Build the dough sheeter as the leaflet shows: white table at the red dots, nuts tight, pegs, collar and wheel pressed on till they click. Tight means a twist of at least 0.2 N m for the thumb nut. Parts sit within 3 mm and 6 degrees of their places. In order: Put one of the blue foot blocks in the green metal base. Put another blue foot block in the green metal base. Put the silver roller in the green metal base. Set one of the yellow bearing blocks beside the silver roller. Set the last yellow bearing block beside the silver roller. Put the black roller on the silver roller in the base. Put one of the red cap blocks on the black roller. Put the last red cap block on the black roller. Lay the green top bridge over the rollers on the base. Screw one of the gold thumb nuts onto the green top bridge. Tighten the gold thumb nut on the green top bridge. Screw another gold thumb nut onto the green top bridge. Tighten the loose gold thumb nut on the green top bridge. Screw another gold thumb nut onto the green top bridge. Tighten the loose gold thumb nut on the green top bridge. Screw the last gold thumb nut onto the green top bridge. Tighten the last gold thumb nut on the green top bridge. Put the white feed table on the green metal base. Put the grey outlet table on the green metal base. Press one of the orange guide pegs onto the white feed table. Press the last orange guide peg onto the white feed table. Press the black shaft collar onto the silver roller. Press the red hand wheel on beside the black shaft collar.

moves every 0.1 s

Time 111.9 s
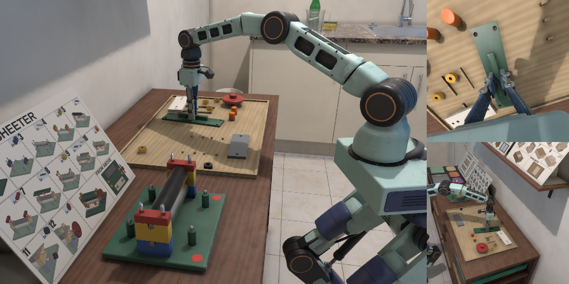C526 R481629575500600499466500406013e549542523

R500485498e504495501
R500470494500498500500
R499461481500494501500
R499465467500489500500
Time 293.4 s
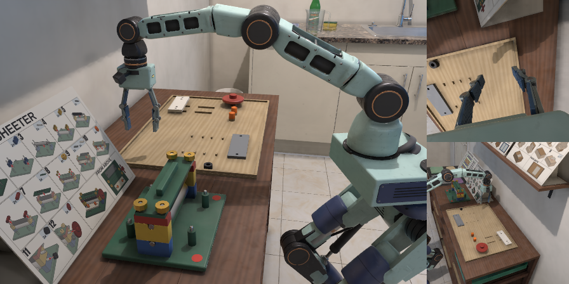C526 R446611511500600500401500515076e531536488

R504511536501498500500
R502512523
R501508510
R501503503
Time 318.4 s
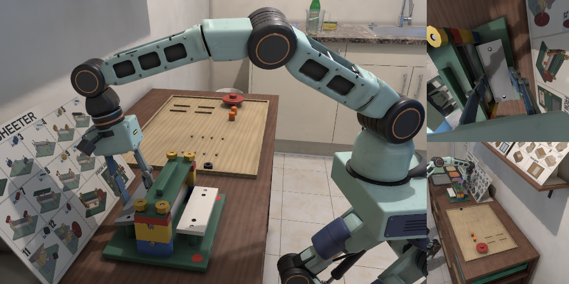C526 R459619424524597496405524519057e527532427

hold
hold
R498500500500500500514
R498500500500500500508
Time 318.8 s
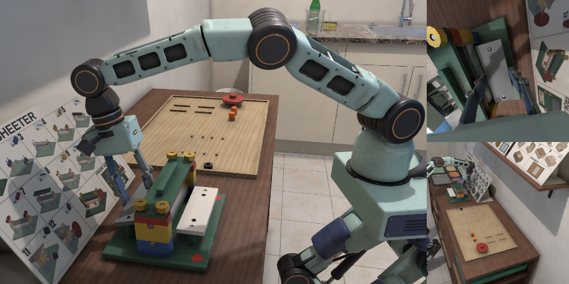C526 R458619424524597496405525519062e527532427

R498500500
hold
hold
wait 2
R498492501
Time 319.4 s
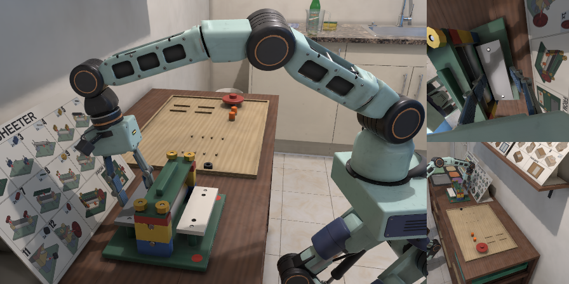C526 R458619424524597496405525519065e527533427

R496484501
R491479502
R488477503
R492471503
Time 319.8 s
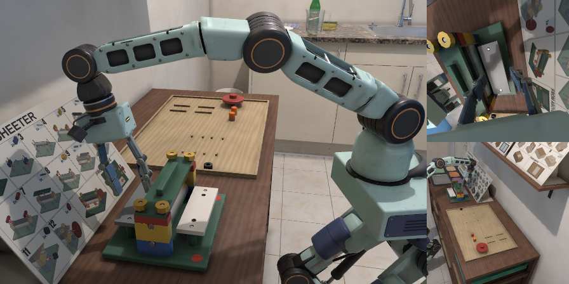C526 R454610424524597496405524519065e525535429

R499465505
R507461516499498501500
R513464530499496502500
R518475542499495502500
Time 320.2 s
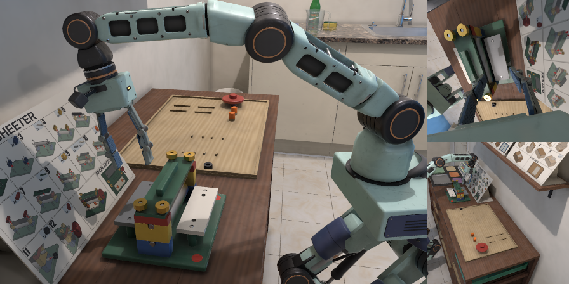C526 R456595432523597496404523516065e529528433

R520488548499494502477e521471511
R521499551500494502500e520474512
R521503551500494502500e518478514
R522505552500494502500
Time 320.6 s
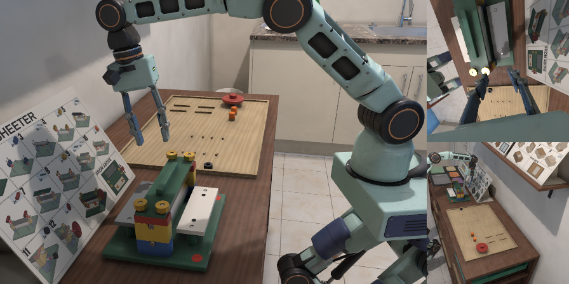C526 R465593453519598496402520507048e537516439

R522506553500494502500
R522506552500494502500
R522506552500494502500
R522506552500494502500
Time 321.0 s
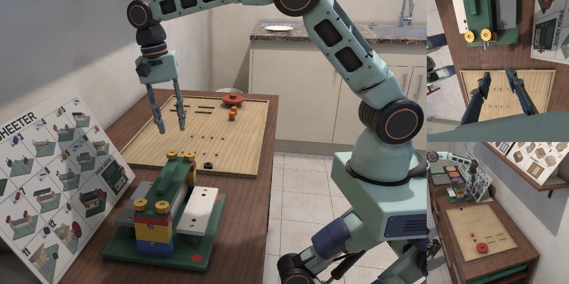C526 R475595475517599497401516498042e544510446

R521505551500494502500
R522505551500494502500
R522505551500494502500
R522506551500494502500
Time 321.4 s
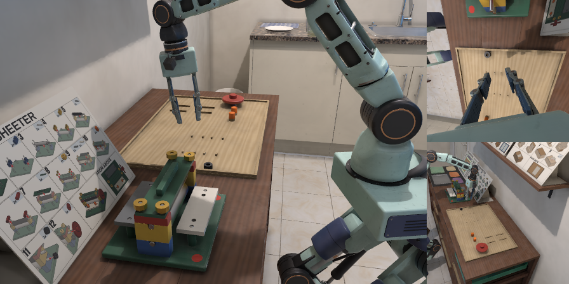C526 R483597495514599497401513490042e547508455

R521506552500494502500
R522505552500494502500
R522505552501494502500
R521506551501494502500
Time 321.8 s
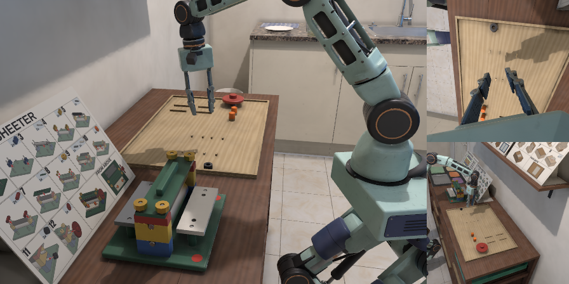C526 R493600520510599498403510480042e549508465

R522506552500494502500
R522506551500494502500
R521506550501494502500
R522506551501494502500
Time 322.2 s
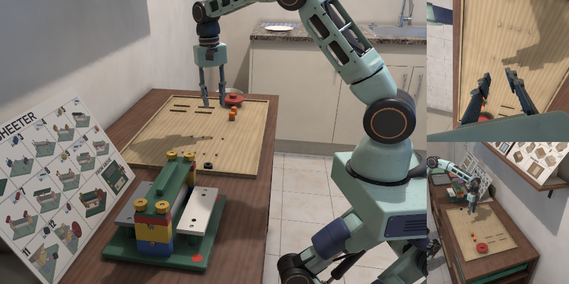C526 R502603542507600498405507471042e550512476

R522506552501494502500
R522505551501494502500
R521506551501494502500
R522506552501494503500
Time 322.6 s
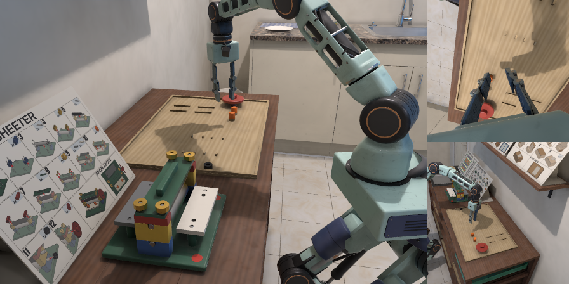C526 R512605565505600499408504462042e552519491

R522506550501494503500
R522507550501494502500
R519510546501494502500
R513515533
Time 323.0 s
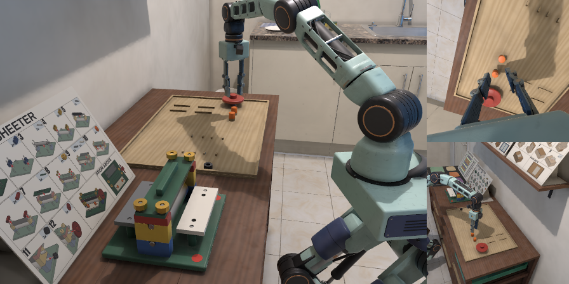C526 R520609586501600499411501454042e556530507

R508516518501498501500
R502512507
hold
hold
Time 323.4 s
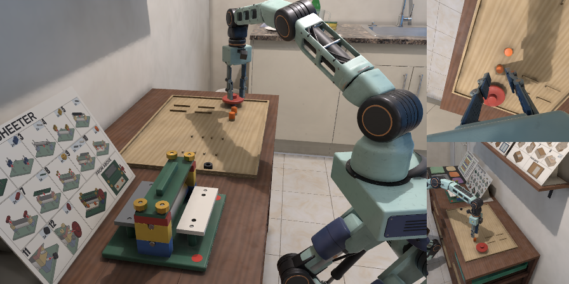C526 R522613591500600500412500452042e557535511

R500499500
R500501500
R498510500
R495521500
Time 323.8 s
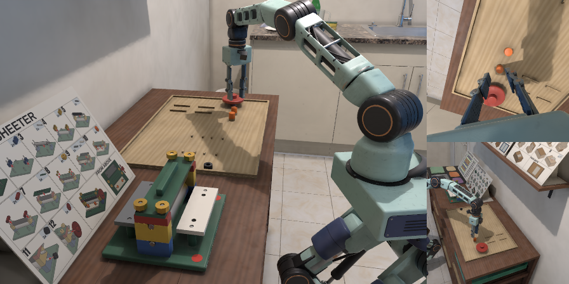C526 R522615591500600500412500452042e556535511

R495526500
R497526500
R499521500
R500515500
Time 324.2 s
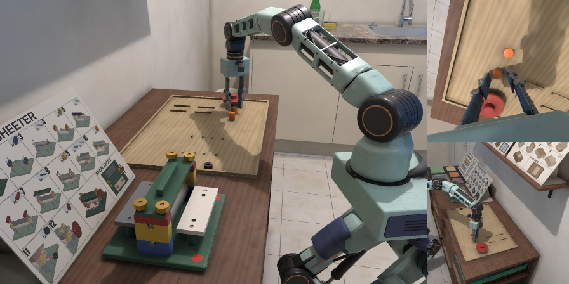C526 R521625591501600500412500452042e555539512

R500507500
hold
R500500500
R501500500500501500468
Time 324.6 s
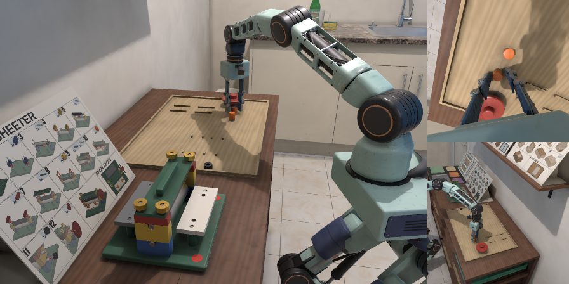C526 R521627591500600500412500452042e555539512

hold
R500500500500500500500
hold
hold
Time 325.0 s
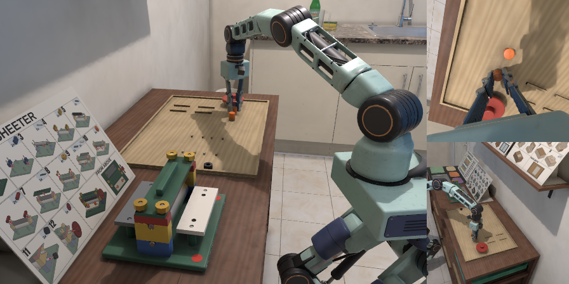C526 R521627591500600500412500453023e555539512

hold
hold
hold
R500493500
R500485499
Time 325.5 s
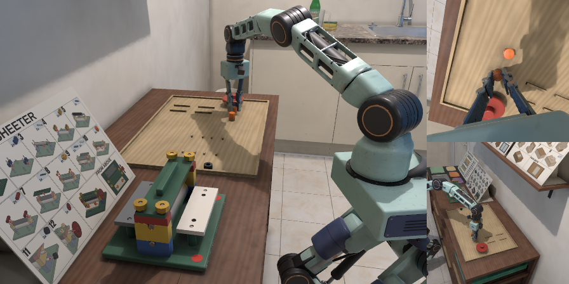C526 R521626591500600500412500453022e555539512

R500476496
R498471489500499500500
R496471474500498500500
R493475459500498500500
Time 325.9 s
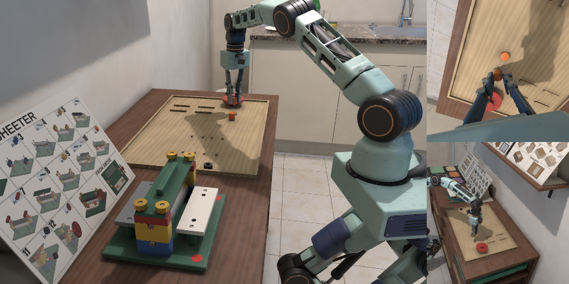C526 R520615585500600500413500451022e556530506

R491482451500497499500
R491487448499497499500
R492491447499497499500
R492491447499497500500
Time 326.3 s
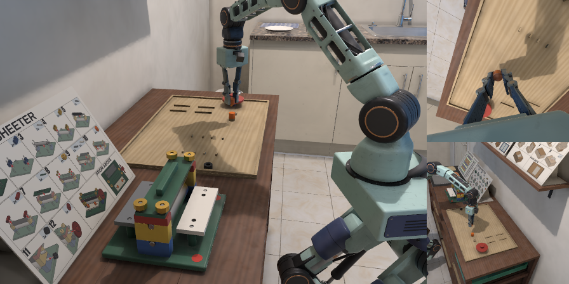C526 R517609563500600501415501448022e557514489

R491491446499496500500
R491491446499496500500
R491491447499497499500
R491491447499497499500
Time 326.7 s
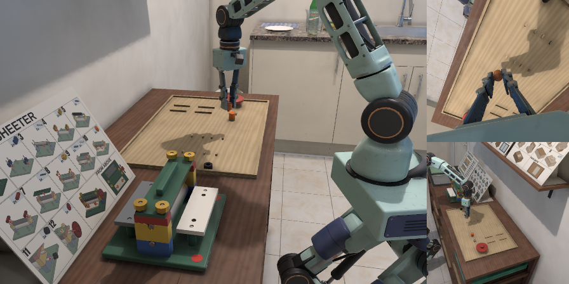C526 R513605540500600501418501443022e562503474

R491491447499497500500
R491491448499497500500
R491491447499497500500
R491492447499497499500
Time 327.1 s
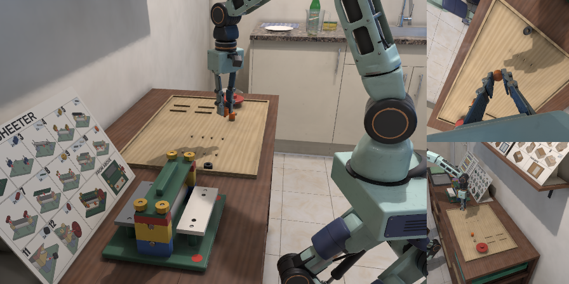C526 R509601517500600501420501440022e569497462

R491492447499496500500
R491491447499496500500
R491491447499497500500
R491491446499497500500
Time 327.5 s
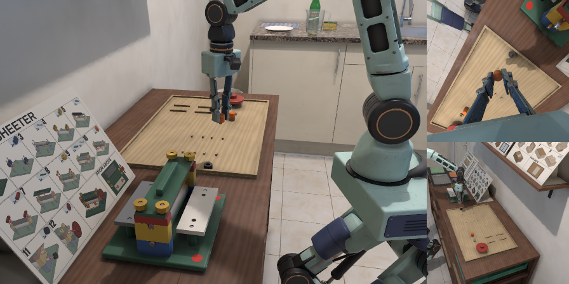C526 R506598494500600501424500435022e576493454

R491491446499497500500
R491491448499497499500
R491492448499497499500
R491492446499496500500
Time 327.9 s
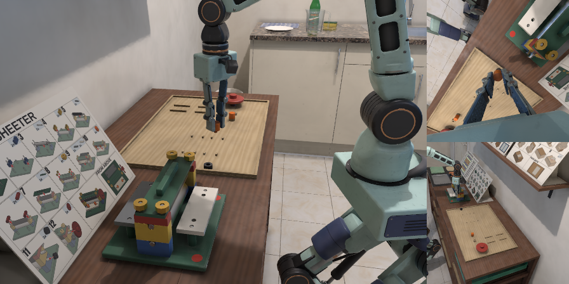C526 R502594471501600501427501432022e580491449

R492491447499496500500
R491492447499497500500
R491495448500497500500
R491498447499497500500
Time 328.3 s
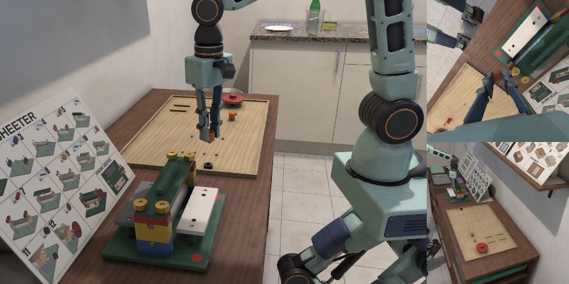C526 R499591448501600501430501428022e581491445

R491506448499497500500
R492517453499497500500
R495531470
R498541486499499501500
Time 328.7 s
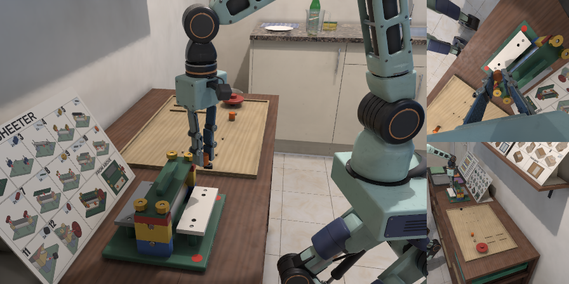C526 R496598429501600501433501426022e575493441

R499539496
R500530499
R500515501
R500504501
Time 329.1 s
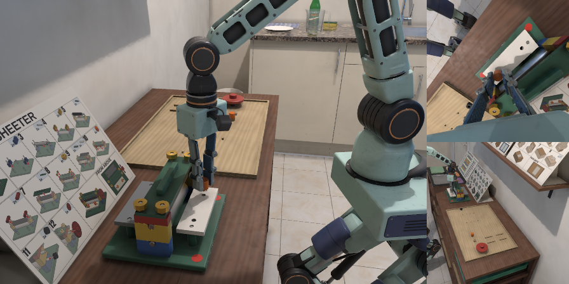C526 R496611428501600500433500425022e570495440

hold
R500500500
R500501501
R500505502
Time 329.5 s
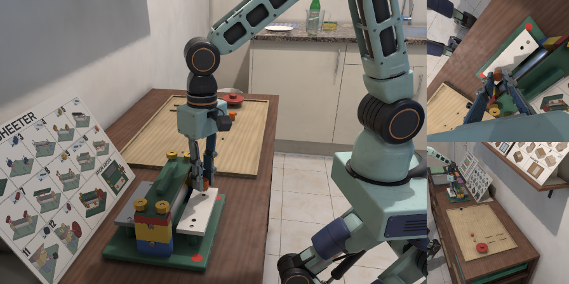C526 R496611428500600500433500425022e570495440

R500509504500499499500
R500509503
R500507501
R500507499
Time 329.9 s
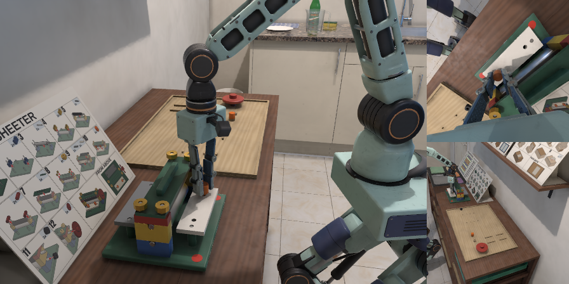C526 R496614429501600500434500425022e567496440

R500508500
R500509500
R501510500
R501509500
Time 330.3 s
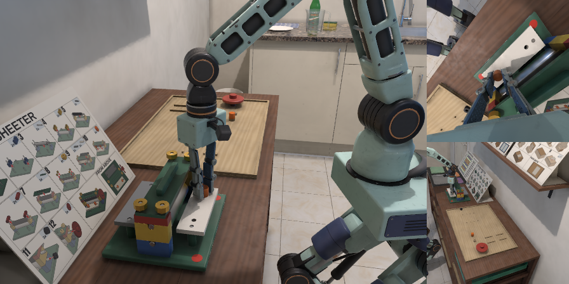C526 R496616429501600500434500425022e566496440

hold
hold
R500504500
R500501500
R500498500500500500500
